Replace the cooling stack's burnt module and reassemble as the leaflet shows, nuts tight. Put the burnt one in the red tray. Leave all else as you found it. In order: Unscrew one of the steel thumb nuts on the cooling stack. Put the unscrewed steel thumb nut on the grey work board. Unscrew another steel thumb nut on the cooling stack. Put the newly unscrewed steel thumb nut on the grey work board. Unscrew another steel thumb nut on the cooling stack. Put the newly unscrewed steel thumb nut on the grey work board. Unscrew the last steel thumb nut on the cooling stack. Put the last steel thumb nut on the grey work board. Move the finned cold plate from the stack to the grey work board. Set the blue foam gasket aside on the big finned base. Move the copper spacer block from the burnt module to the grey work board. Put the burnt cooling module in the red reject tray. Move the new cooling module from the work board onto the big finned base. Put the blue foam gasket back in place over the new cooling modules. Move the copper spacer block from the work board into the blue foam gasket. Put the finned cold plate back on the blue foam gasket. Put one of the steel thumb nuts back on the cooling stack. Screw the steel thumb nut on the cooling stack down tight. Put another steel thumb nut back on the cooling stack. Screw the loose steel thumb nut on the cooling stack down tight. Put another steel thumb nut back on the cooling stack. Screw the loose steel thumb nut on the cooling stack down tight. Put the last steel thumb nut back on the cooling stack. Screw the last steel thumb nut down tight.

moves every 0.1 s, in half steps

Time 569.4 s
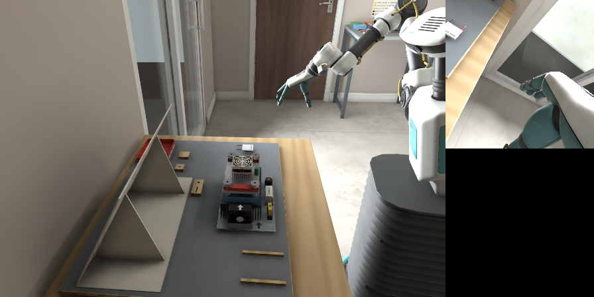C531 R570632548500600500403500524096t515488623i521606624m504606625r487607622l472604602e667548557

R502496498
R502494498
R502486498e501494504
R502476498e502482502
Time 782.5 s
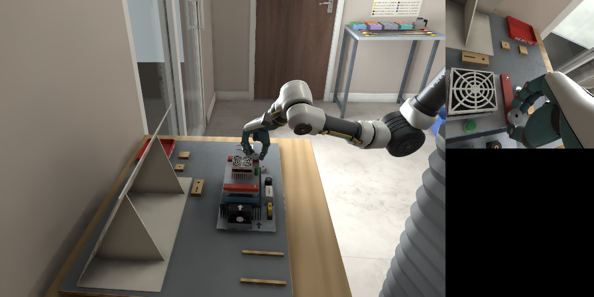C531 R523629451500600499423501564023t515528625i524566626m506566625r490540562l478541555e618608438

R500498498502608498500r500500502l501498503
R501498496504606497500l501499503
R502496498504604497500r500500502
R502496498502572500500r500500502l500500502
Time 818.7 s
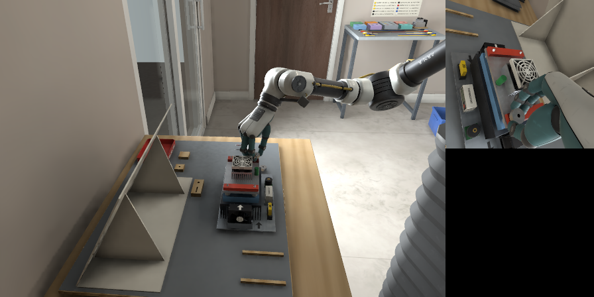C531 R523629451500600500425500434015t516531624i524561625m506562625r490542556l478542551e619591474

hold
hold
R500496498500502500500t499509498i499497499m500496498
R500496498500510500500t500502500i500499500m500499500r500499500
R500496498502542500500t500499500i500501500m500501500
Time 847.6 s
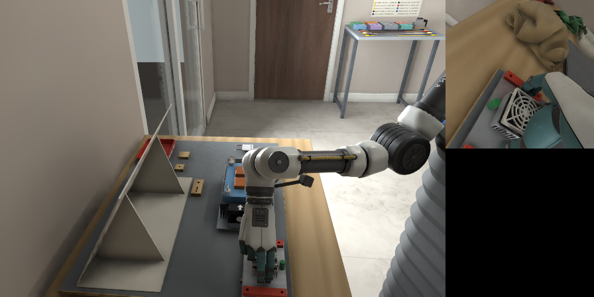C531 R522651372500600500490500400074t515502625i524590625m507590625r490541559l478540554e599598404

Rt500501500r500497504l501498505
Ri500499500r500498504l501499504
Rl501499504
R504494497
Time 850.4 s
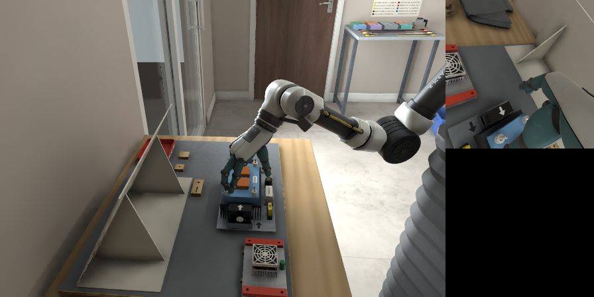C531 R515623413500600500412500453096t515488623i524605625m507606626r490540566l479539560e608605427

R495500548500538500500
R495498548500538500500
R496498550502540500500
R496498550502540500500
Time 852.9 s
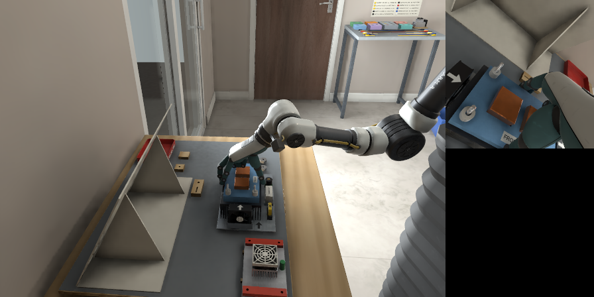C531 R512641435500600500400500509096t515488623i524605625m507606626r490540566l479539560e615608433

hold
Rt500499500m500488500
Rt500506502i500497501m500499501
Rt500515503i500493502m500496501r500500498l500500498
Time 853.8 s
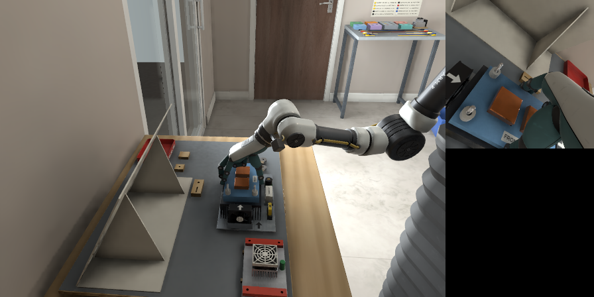C531 R512641435499600500400500509094t515493624i523603625m506600625r490540561l479540555e615608434

Rr500500497l500500498
hold
Rm500489500r500501497l500501498
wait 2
R502492498r500501498l500501498
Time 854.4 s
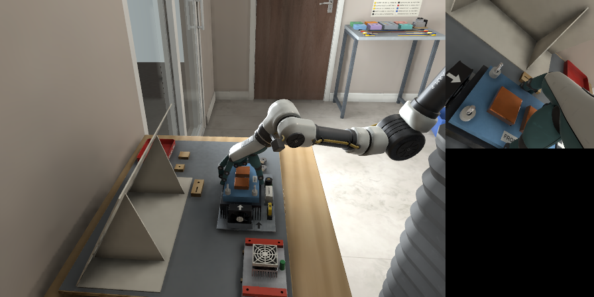C531 R512641435499600500400500509094t515493624i524603625m506600625r490541558l478541553e615608434

R502484498
R500476498
R500470498r499501499
R502464500
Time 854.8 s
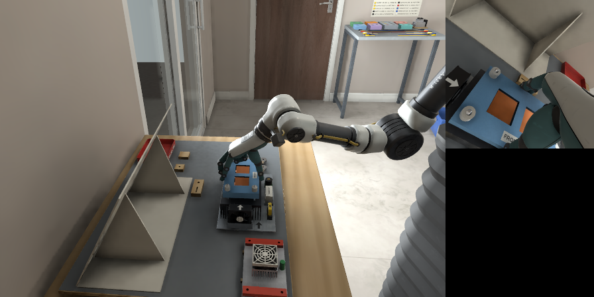C531 R512636435500600500400500509094t515493624i524603625m506600625r490542556l478542551e614607434

R502460500
R502458498
R502458498
R502460498
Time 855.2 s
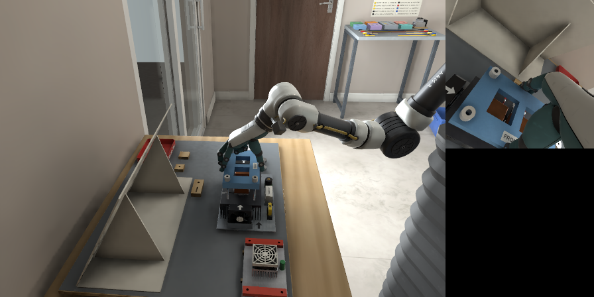C531 R512628435500600500400500509094t515493624i524603625m506600625r490542556l478542551e612606435

R502468498
R502480498
hold
hold
hold
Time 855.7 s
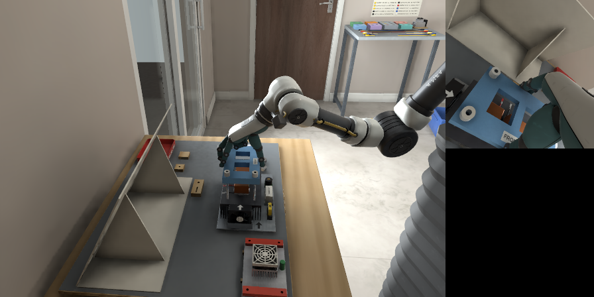C531 R512625435500600500400500509094t515493624i524603625m506600625r490542556l478542551e611606435

R500496478
R497496454
R496496427t499524502i500490502r500501500
R492496412
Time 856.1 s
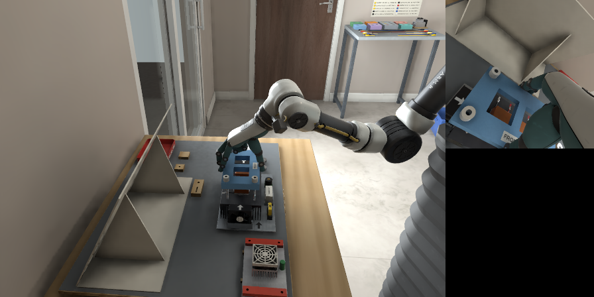C531 R512625427500600500400500509093t515493624i524603625m506600625r490542556l478542551e610606426

R492496402
R490496400
R492496412t501521503m500487501
R494498430
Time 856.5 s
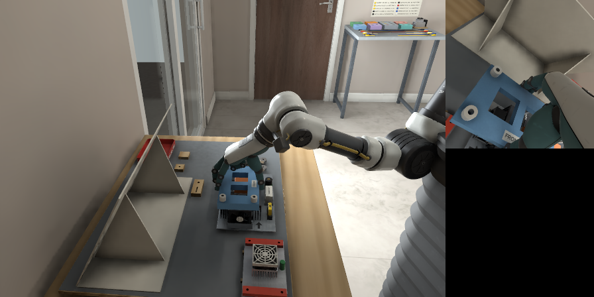C531 R509625407500600500400500509092t514494624i524603625m507601625r490543556l478542551e608604407

R497504456
R501508475
R502506491
hold
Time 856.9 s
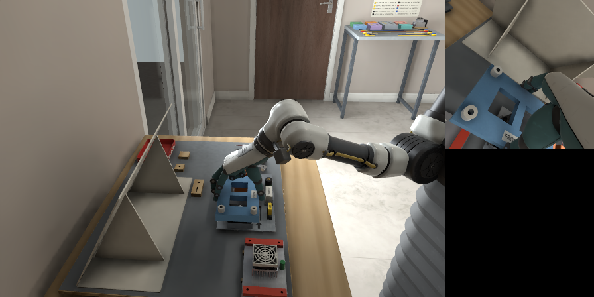C531 R509627401500600500400500509093t514494624i524602625m507601625r490543556l478542551e609603402

hold
hold
hold
R502502498
R502506498t502522502m498487500
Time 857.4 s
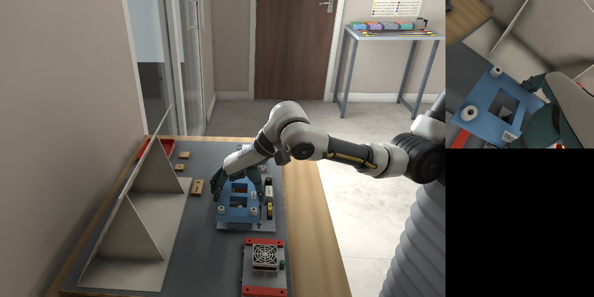C531 R509628401500600500400500509093t514494624i524602625m507601625r490543556l478542551e609603402

R504508499
R502508500
R502508498
R502508498
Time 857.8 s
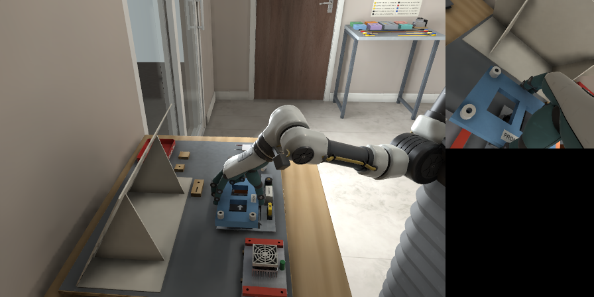C531 R509630401500600500400500510092t516494624i524602625m506600625r490543556l478542551e609603402

R504508497
R502508498
R502508498
R502508500t499521503m501487501
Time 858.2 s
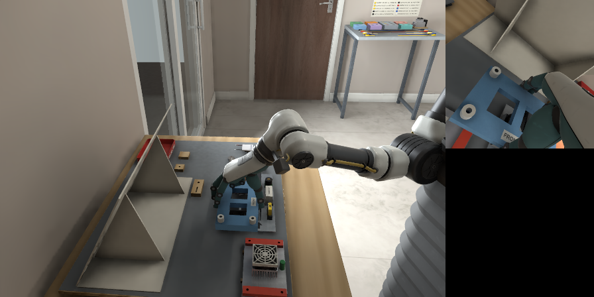C531 R509633401500600500400500509092t516494624i524602625m506600625r490543556l478542551e610604402

R502508500
R502508500
R504510497
R502510498t498523502i499492502m500488500
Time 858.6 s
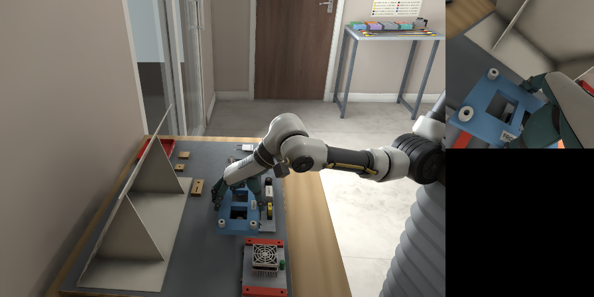C531 R509635401500600500400500510093t516493624i524602625m506600626r490543556l478542551e611604403

R502510498
R502496500
hold
hold
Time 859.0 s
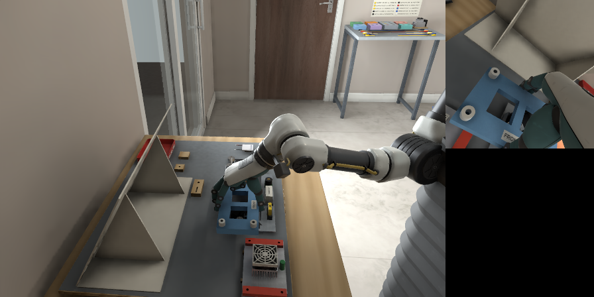C531 R509635401500600500400500510092t515494624i524603625m506601625r490543556l478542551e611604403

hold
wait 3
R498498500
hold
R498498500
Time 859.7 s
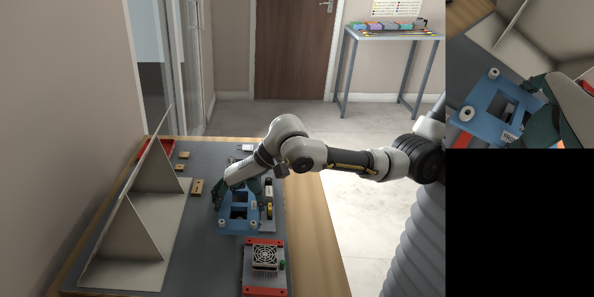C531 R509635401500600500400500510092t515494624i524602625m506600625r490543556l478542551e611604403

R498498498
R497498496
R499498496
hold
R501498496
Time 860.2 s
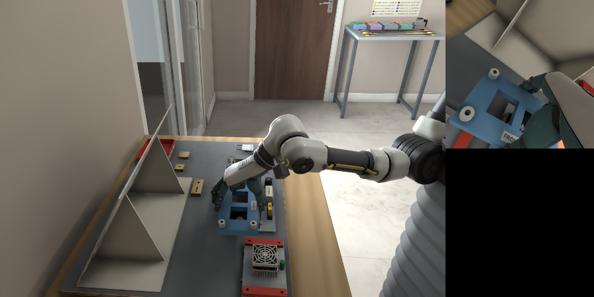C531 R509635401500600500400500510092t515494624i523602625m506600625r490543556l478542551e611604403

R503498495
R504498497
R504498499
hold
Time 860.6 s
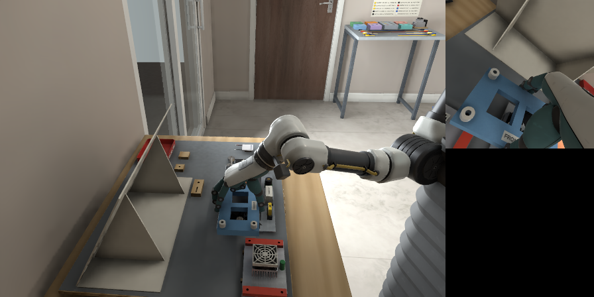C531 R509636401500600500400500510092t514494624i523602625m506600625r490543556l478542551e611604403

R502498502
hold
R500498502
hold
R500498500
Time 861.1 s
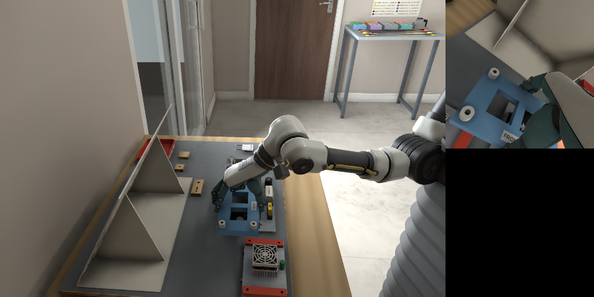C531 R509636401500600500400500510092t515494624i524602625m506600625r490543556l478542551e611604403

R500498498
hold
hold
R502498498
R502502498
